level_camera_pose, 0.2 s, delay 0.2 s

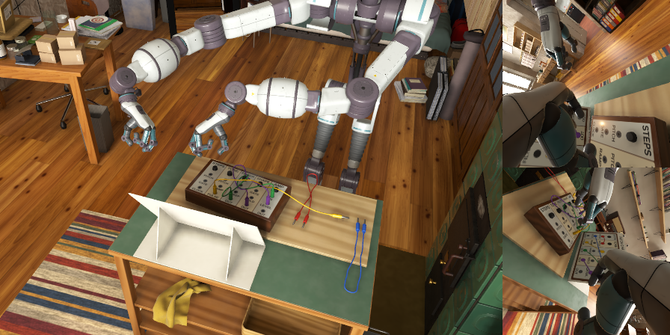R -381 1039 1282, -26 87 -43, 85 0 -52, 29, tips 24 24 135, 24 92 137, 9 54 93. L -109 1062 1289, 10 91 -40, 97 0 26, 35, tips 23 -20 140, 23 -96 141, 9 -54 92. Base. Camera 2044, 3 66 75, 100 -4 0
R405760570474587457585500448029t500500500i500500500m500500500 L473765572510591460597500526035t500500500i500500500m500500500 B500500500

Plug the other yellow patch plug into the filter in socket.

R408757570474587458585500447014t500509498i501490499 L490761554501586450600501503035i500500499
